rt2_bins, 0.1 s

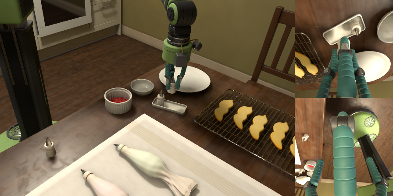R 477 2 295, 0 0 -100, 0 -100 0, 102. L 280 618 95, 0 0 -100, -44 -90 0, 22. Camera 975 457 551, -80 10 -59, 8 100 6

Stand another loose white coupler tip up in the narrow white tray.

0 128 128 128 128 128 128 0 129 127 121 128 128 130 209
